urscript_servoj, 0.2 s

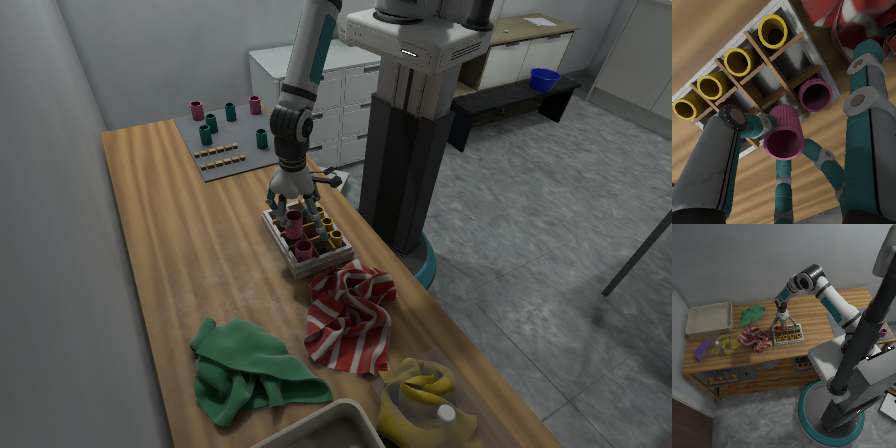R joints -18 59 88 0 32 35, 607 179 127, 0 0 -100, 96 -28 0, 37, tips 0 -26 146, 100 -33 140, 16 22 146, -16 22 146, -89 -29 145. Torso joints 867. Base. Camera 1054 738 769, -54 -50 -68, -71 70 5
servoj([-0.3160, 1.0341, 1.5442, -0.0055, 0.5588, 0.6023])
rq_move(195)
set_thumb([0.000, -0.026, 0.146])
set_index([0.100, -0.033, 0.140])
set_middle([0.016, 0.022, 0.146])
set_ring([-0.016, 0.022, 0.146])
set_little([-0.089, -0.029, 0.145])
set_torso([0.867])
set_base([0.000, 0.000, 0.0000])

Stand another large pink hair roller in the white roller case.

servoj([-0.3193, 1.0680, 1.5232, -0.0060, 0.5466, 0.6056])
rq_move(219)
set_thumb([0.000, -0.014, 0.140])
set_index([0.099, -0.032, 0.141])
set_middle([0.008, 0.013, 0.141])
set_ring([-0.010, 0.014, 0.141])
